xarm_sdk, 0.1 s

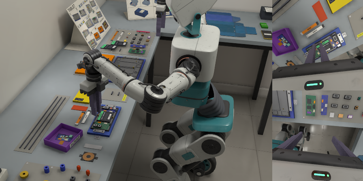R 285 -360 964, 0 0 -100, 0 -100 0, 128. L 402 430 879, -1 0 -100, -33 -94 0, 17. Base. Camera -58 1503 1726, 21 -82 -54, -96 -26 2
right.set_servo_cartesian([285.3, -359.9, 963.8, -180.0, 0.0, 0.0])
right.set_gripper_position(850)
left.set_servo_cartesian([401.9, 430.4, 879.3, 179.9, 0.3, -19.5])
left.set_gripper_position(113)
base.move(0.0, 0.0, 0.0)

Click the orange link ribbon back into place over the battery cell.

right.set_servo_cartesian([285.3, -359.9, 963.6, -180.0, 0.0, 0.0])
left.set_servo_cartesian([410.0, 435.1, 879.8, 179.9, 0.2, -28.6])
base.move(-0.2, 0.0, 0.0)
